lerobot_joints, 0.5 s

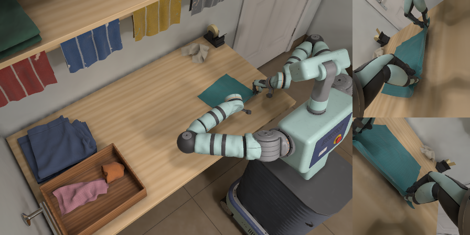R joints 88 57 -80 144 77 -112 140, 412 -98 833, 2 0 -100, 100 8 2, 0, tips 13 36 105, 18 42 106, 3 39 105. L joints 72 64 -62 139 72 -78 72, 413 81 832, 0 0 -100, -71 71 0, 0, tips 14 -36 105, 18 -44 106, 3 -40 105. Torso joints 149. Base. Camera -104 854 2052, 44 -35 -83, -61 -79 2
{"right_j1.pos": 88.3, "right_j2.pos": 56.9, "right_j3.pos": -80.3, "right_j4.pos": 143.5, "right_j5.pos": 77.4, "right_j6.pos": -112.5, "right_j7.pos": 139.8, "right_grip.pos": 0, "right_thumb_x.pos": 13.3, "right_thumb_y.pos": 35.6, "right_thumb_z.pos": 104.7, "right_index_x.pos": 18.5, "right_index_y.pos": 42.2, "right_index_z.pos": 105.6, "right_middle_x.pos": 3.1, "right_middle_y.pos": 38.9, "right_middle_z.pos": 105.0, "left_j1.pos": 72.0, "left_j2.pos": 63.6, "left_j3.pos": -62.4, "left_j4.pos": 139.0, "left_j5.pos": 72.0, "left_j6.pos": -77.6, "left_j7.pos": 72.2, "left_grip.pos": 0, "left_thumb_x.pos": 14.4, "left_thumb_y.pos": -35.6, "left_thumb_z.pos": 104.7, "left_index_x.pos": 18.4, "left_index_y.pos": -44.1, "left_index_z.pos": 106.1, "left_middle_x.pos": 2.7, "left_middle_y.pos": -40.3, "left_middle_z.pos": 105.0, "t1.pos": 149.1, "forward.pos": 0.0, "left.pos": 0.0, "turn_left.pos": 0.0}

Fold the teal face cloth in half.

{"right_j1.pos": 42.7, "right_j2.pos": 31.5, "right_j3.pos": -40.6, "right_j4.pos": 144.6, "right_j5.pos": 70.6, "right_j6.pos": -150.5, "right_j7.pos": 119.8, "right_grip.pos": 0, "right_thumb_x.pos": 18.1, "right_thumb_y.pos": 69.9, "right_thumb_z.pos": 83.9, "right_index_x.pos": 14.5, "right_index_y.pos": 17.5, "right_index_z.pos": 91.6, "right_middle_x.pos": 4.7, "right_middle_y.pos": 27.5, "right_middle_z.pos": 97.4, "left_j1.pos": 69.9, "left_j2.pos": 63.4, "left_j3.pos": -62.8, "left_j4.pos": 140.1, "left_j5.pos": 68.6, "left_j6.pos": -78.1, "left_j7.pos": 74.1, "left_grip.pos": 0, "left_thumb_x.pos": 18.1, "left_thumb_y.pos": -70.1, "left_thumb_z.pos": 83.6, "left_index_x.pos": 14.7, "left_index_y.pos": -18.3, "left_index_z.pos": 91.8, "left_middle_x.pos": 4.2, "left_middle_y.pos": -29.5, "left_middle_z.pos": 98.7, "t1.pos": 148.5, "forward.pos": 0.0, "left.pos": 0.0, "turn_left.pos": 0.0}
